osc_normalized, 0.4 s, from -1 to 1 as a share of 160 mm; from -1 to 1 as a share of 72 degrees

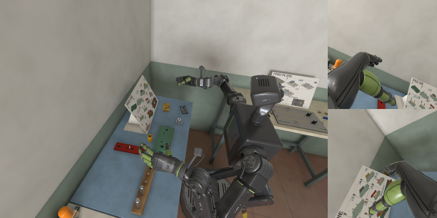R 455 -361 1182, 93 20 -31, 15 -97 -18, 96, tips 15 -12 123, 21 106 124, 4 106 125, -13 107 122, -28 104 102. L 493 243 1208, 49 -81 -31, -87 -42 -27, 96, tips 15 12 123, 21 -106 124, 4 -106 125, -13 -107 122, -28 -104 102. Base. Camera 418 620 1758, 10 -75 -66, -98 -18 6

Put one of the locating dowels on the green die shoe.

[0.003, -0.013, -0.005, 0.000, 0.000, 0.000, -1.00, 0.000, 0.000, 0.000, 0.000, 0.000, 0.000, 0.000, 0.000, 0.000, 0.000, 0.000, 0.000, 0.000, 0.000, 0.000, 0.003, -0.013, 0.002, 0.000, 0.000, 0.000, -1.00, 0.000, 0.000, 0.000, 0.000, 0.000, 0.000, 0.000, 0.000, 0.000, 0.000, 0.000, 0.000, 0.000, 0.000, 0.000, 0.284, -0.496, 0.001]
